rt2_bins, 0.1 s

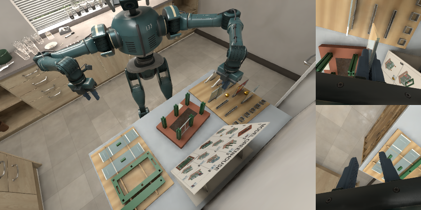R 369 -328 1093, 1 1 -100, 34 94 1, 40. L 484 362 1018, 0 0 -100, 93 38 0, 2. Base. Camera 930 -43 1641, -59 4 -81, 25 96 -13

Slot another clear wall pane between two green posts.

0 128 128 128 128 128 128 161 133 109 132 128 128 132 254 128 128 128
